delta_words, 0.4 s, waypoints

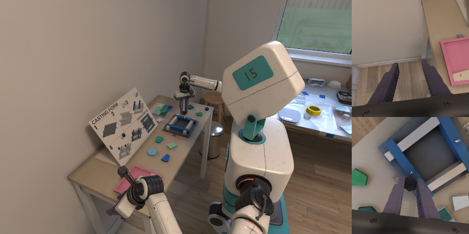R 53 772 1177, 0 100 0, -94 0 -35, 24. L -224 687 426, -58 77 27, 41 0 91, 50. Base. Camera 844, 0 57 82, 100 0 0

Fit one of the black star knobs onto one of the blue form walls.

R right 2 near 6 tipaway 0 close 24 L tipaway 0 B500500500
